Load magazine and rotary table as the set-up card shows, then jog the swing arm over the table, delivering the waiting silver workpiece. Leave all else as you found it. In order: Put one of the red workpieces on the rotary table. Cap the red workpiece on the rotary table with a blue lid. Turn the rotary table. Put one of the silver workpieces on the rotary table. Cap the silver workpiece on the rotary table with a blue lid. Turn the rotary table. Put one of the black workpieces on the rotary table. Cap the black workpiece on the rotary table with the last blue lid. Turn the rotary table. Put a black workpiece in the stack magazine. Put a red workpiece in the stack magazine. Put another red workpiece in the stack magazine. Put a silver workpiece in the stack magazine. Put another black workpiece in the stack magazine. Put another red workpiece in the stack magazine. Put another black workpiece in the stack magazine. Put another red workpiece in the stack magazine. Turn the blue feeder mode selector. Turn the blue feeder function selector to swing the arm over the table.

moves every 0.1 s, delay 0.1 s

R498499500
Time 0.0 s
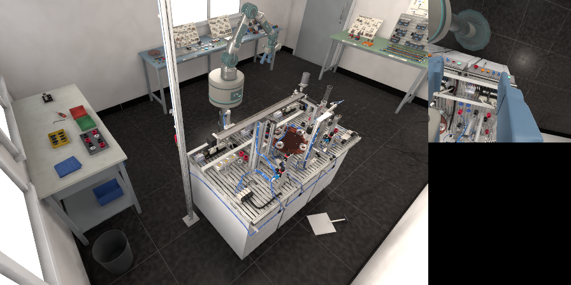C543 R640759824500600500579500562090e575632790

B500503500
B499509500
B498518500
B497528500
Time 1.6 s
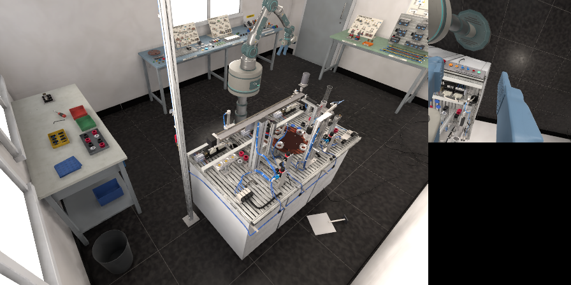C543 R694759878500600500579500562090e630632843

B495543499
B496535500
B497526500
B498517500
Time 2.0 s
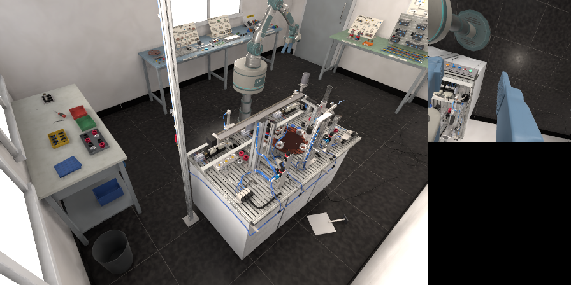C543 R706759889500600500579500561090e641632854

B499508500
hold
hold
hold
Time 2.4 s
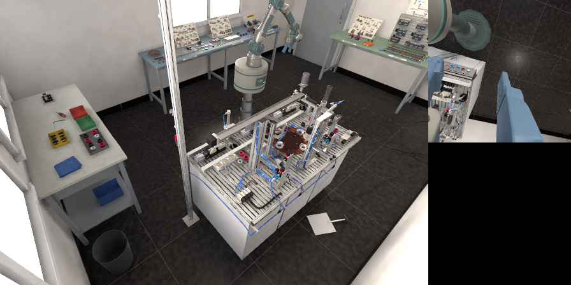C543 R707758890500600500579500561090e642632855

hold
hold
hold
hold
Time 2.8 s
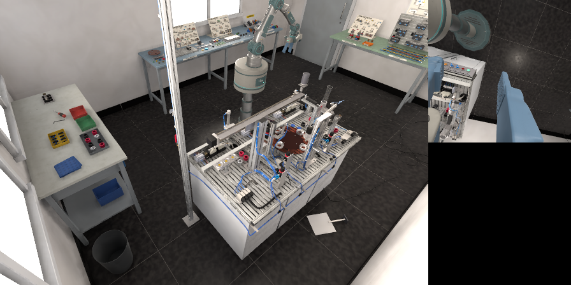C543 R707759890500600500579500561090e643632856

R498499500
R499501500
R499505500e502507501
R499508500e501511500
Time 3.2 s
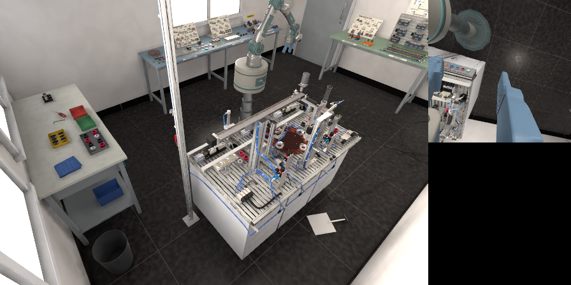C543 R707760890500600500579500561090e643633856

R498511500e500514500
R498513500e500516500
R498517500e501519501
R499520500e502521501
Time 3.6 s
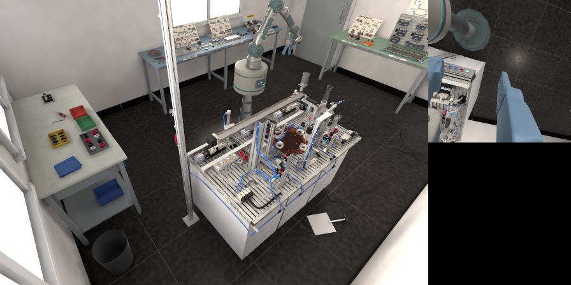C543 R707767890500600500579500561090e643640856

R499523500e503522502
R498524500e504522502
R498521500e502521501
R498519500e501521501
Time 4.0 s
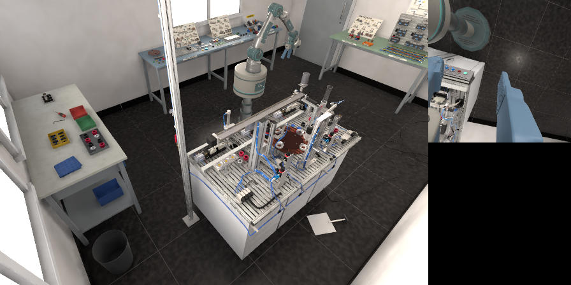C543 R707777890500600500579500561090e644649856

R498518500e501521500
R499518500e501521501
R499519500e501521501
R499520500e502521501
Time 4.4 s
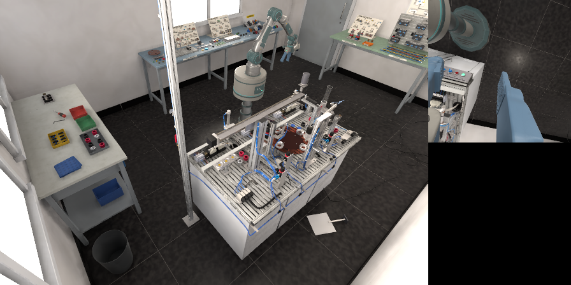C543 R707786890500600500579500561090e644658856

R498519500e501521501
R498519500e501521500
R498518500e501521500
R499518500e501521500
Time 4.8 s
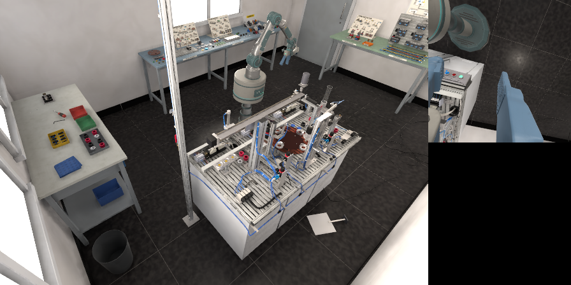C543 R707795890500600500579500561090e644667856

R499519500e501521501
R499520500e501521501
R499519500e501521500
R499520500e501521501
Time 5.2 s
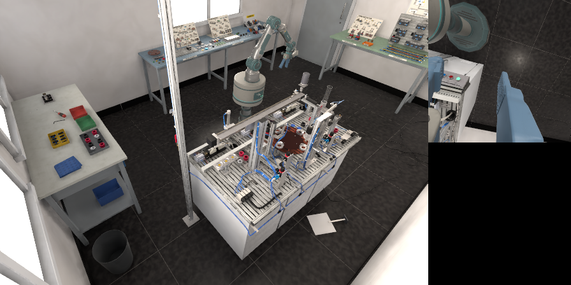C543 R707804890500600500579500561090e644676856

R498520500e501521501
R498519500e501521500
R499518500e500521500
R499519500e501522500
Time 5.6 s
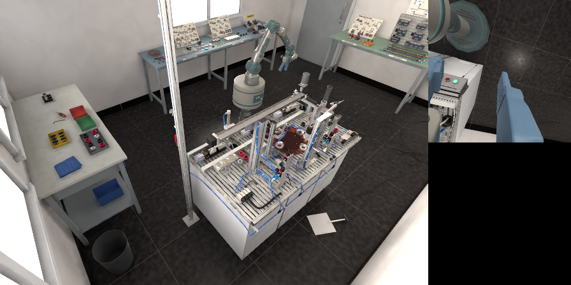C543 R707813890500600500579500561090e644685856

R499520500e501522500
R499520500e501522501
R499521500e502522501
R498520500e501521501
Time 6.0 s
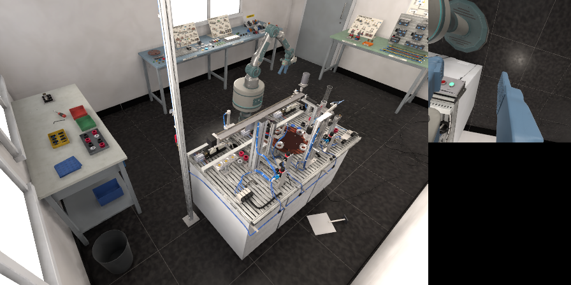C543 R707822890500600500579500561090e644695856

R498519500e501521501
R499518500e500520500
R499519500e501521500
R499519500e501521500
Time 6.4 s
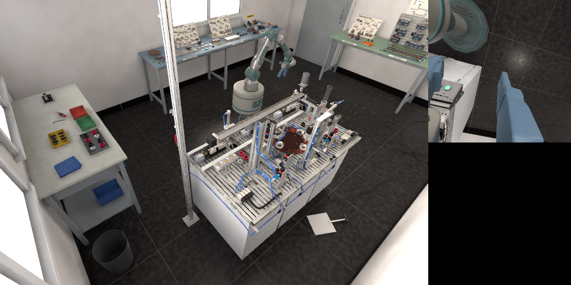C543 R707831890500600500579500561090e644704856

R499520500e501521501
R499519500e501521501
R499519500e501521500
R499519500e501521500
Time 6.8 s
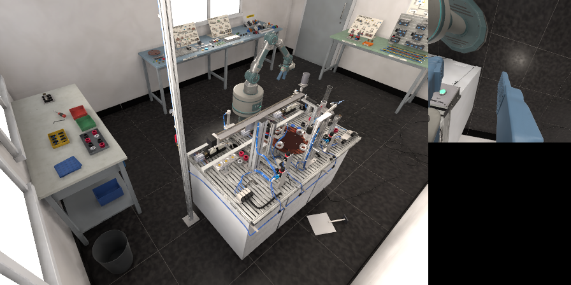C543 R707840890500600500579500561090e644713856

R498520499e501521501
R499519500e501521500
R499518500e500521500
R499518500e500521500
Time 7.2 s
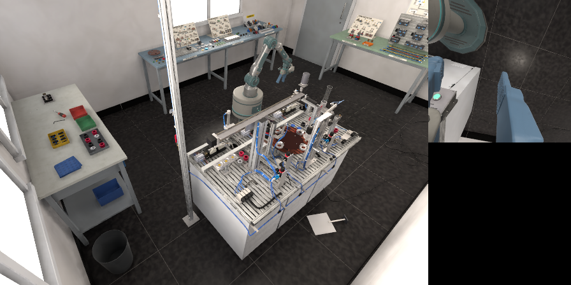C543 R707849890500600500579500561090e644722856

R499517500e500520500
R499514500e499519499
R499511500e499516499
R499508500e500511500
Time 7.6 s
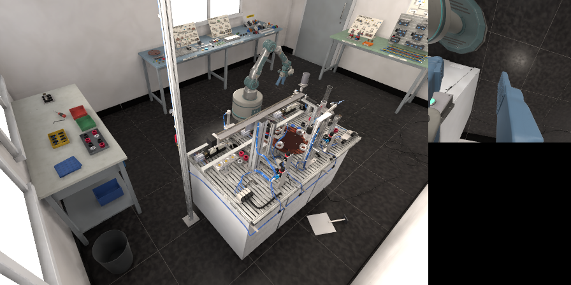C543 R707856890500600500579500561090e643730856

R499504500e501506501
hold
R499500500
hold
hold
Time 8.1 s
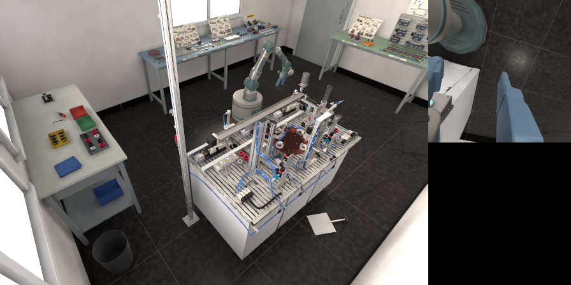C543 R707857890500600500579500561090e643731856

hold
R491493491501496502465
R482487481503491504500
R473481469505487505500
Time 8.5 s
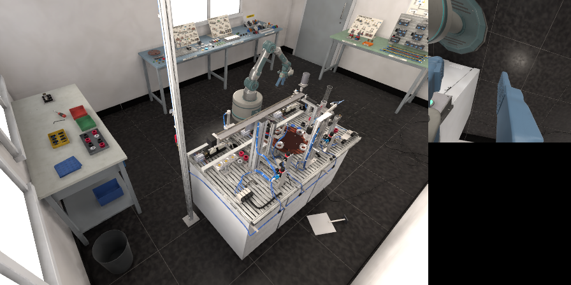C543 R705856887497600501576501565090e639729852

R469479461507484506500
R468480455509482505500
R470484451511481504500
R472486449513481502500
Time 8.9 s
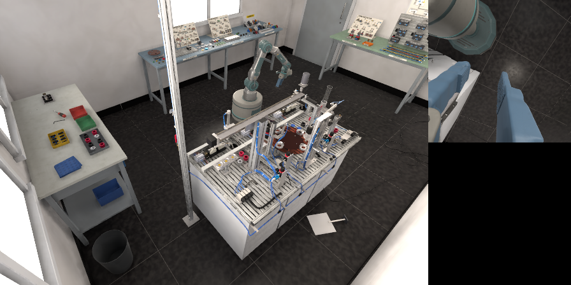C543 R691847867488598514555495583055e626724841

R474488449514482499500
R476489451513483496500
R477490452513484493500
R478491453512485491500
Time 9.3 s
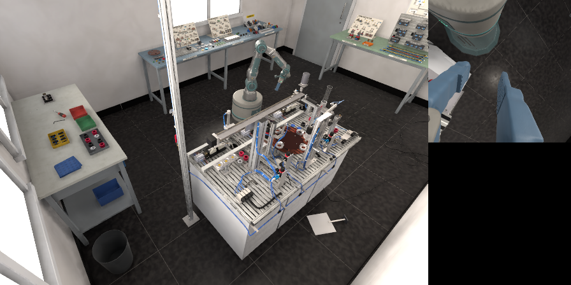C543 R681842845489594532531472591055e614722835

R479491453511486488500
R481492455510486486500
R482492455509487485500
R483493456507488484500
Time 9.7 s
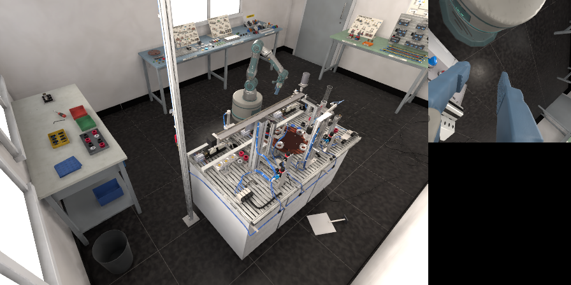C543 R674839827499589545508455589055e609722833

R484494457506489482500
R485495458504490481500
R486495458502491480500
R486495458500491480500
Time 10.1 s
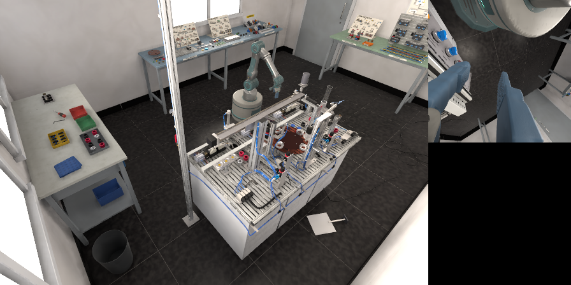C543 R667836806519581555477449583055e611722829

R487495459498492480500
R488496459496493479500
R489498459494494479500
R491500458493495480500
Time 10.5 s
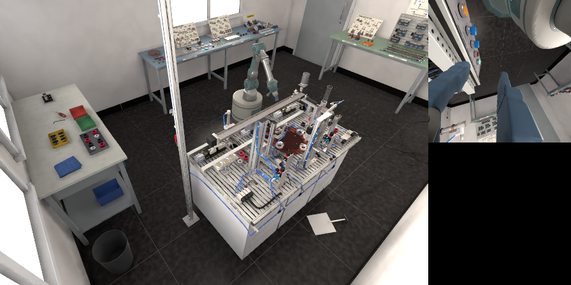C543 R662834790536575555456462581055e611723820

R492501457492495480500
R494503457490496481500
R495504460490497482500
R496503470492498486500
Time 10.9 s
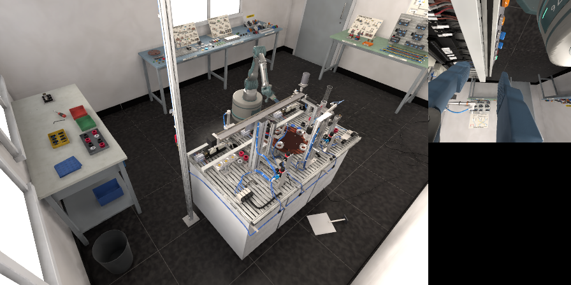C543 R659835772554568549443487581055e610726806

R498502479494499491500
R499501490
R500500498499500499500
hold
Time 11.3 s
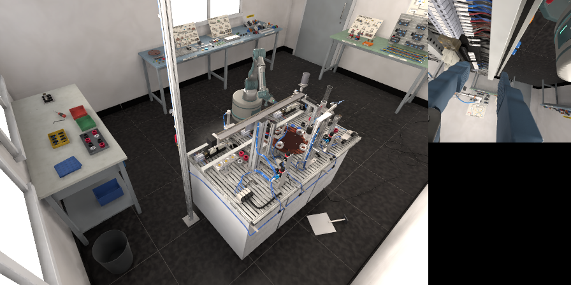C543 R658836763561564546440500580055e610728801

hold
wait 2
R500499502
R500498503
hold
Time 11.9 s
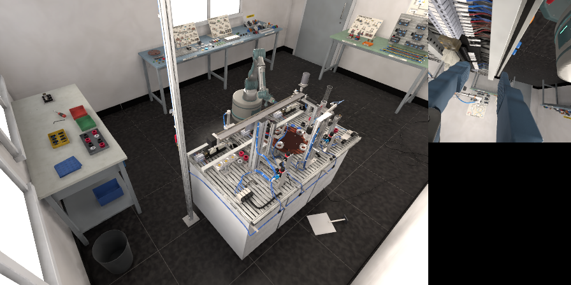C543 R658836764561564546440500580055e610728802

hold
hold
R504509504500499500486
R507519507
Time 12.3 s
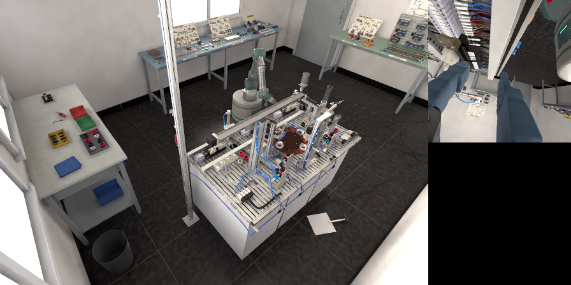C543 R659838765561564546440500580055e610728801

R508524508500499500500
R506523508499499500500
R505520506499499500500
R503516503
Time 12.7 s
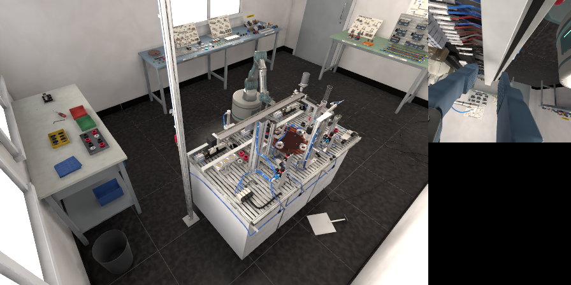C543 R662848767560564547439500579041e612731794

R501512501500500500500
R500509500
R500507500
R500506500
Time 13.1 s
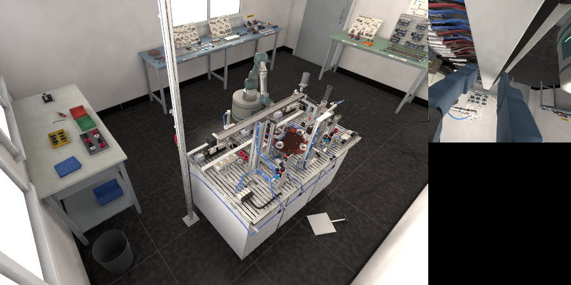C543 R662853767561564547438500579041e613733790

R500504501500500501493
R500504501
hold
hold
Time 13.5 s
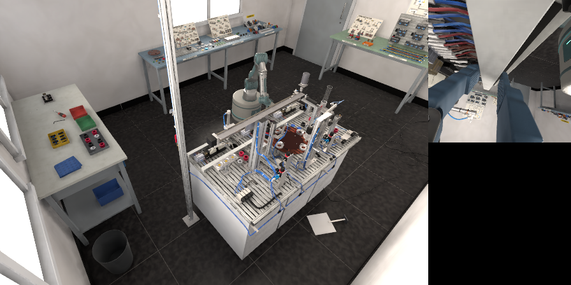C543 R662853767561564547438501579035e613733790

R500503503501500501500
R500503502
R501503501501500502478
hold
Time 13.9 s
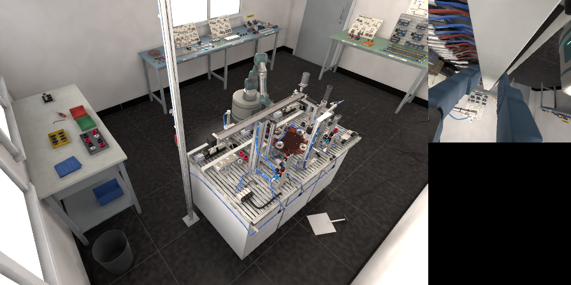C543 R663853766561564546439502579030e613733790

hold
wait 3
R498499504
R498494504502500501500
R498486504503500500500
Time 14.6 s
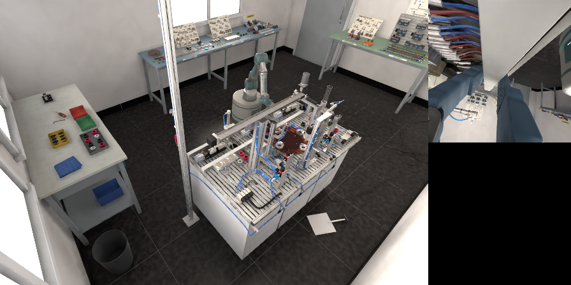C543 R663853766561564546438502579030e613733790

R498480505503500498500
R493474511502500497500
R487471517502500498500
R479470526501501501500
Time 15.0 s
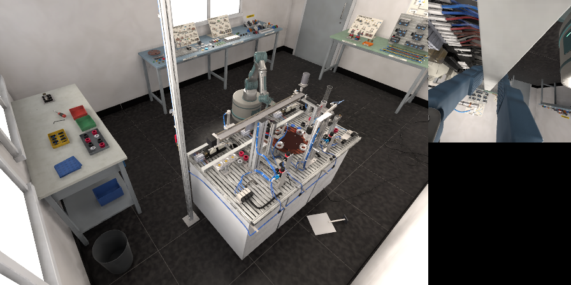C543 R661844769563561548439500579030e610729799

R473471533501502505500
R468471537500505511500
R464470537500508517500
R461466537498511520500
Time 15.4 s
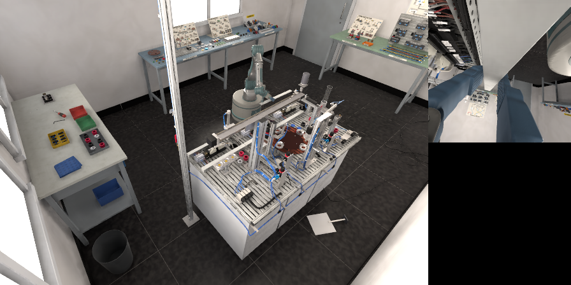C543 R648831783559568544445494583030e606722829

R461463535497514521500
R464459530495518520500
R469455523493521519500
R478451512492525515500
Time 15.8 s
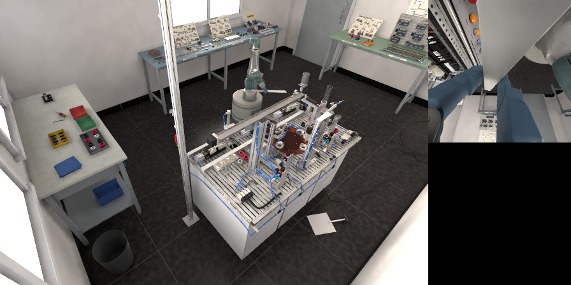C543 R632814796545586525470488595030e608729874

R489449500490527511500
R502448486488528506500
R513448475487529501500
R524449465487528495500
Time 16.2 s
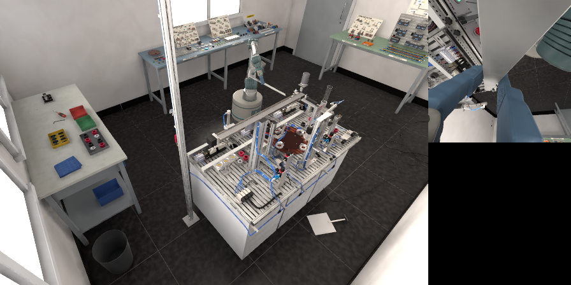C543 R629793794536593493513502599030e603739893

R533450457487526491500
R540453453488524487500
R543455453488522484500
R545457453489520483500
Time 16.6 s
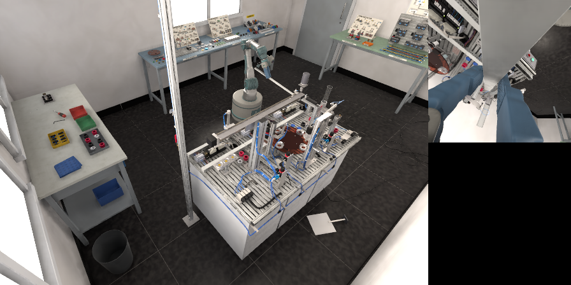C543 R644772776538585464550514585030e585736885

R546458454490518481500
R544461457491515480500
R539465463492512481500
R530472472494509485500
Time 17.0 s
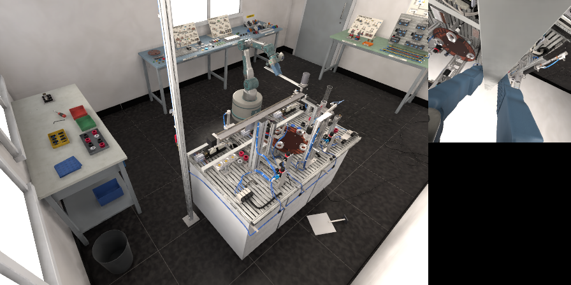C543 R663755757546568443573507568030e582731870

R521480481496506490500
R512488490497503494500
R504495497498501497500
R500498500
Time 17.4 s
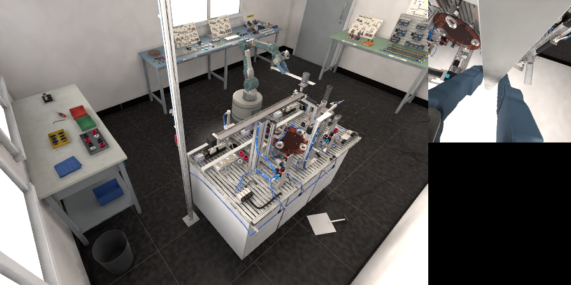C543 R671749750550559437579500562030e583729866

hold
hold
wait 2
R499499500
hold
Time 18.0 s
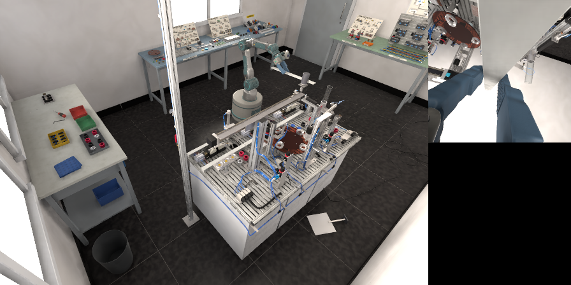C543 R671748750550559436579500562030e583729866

R499499500
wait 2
B500501500
B499506498
B497515494
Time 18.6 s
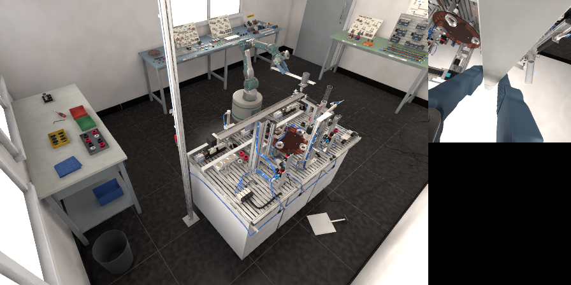C543 R671748750550559436579500562030e584729867

B494525490
B492534487
B491542484
B490550481
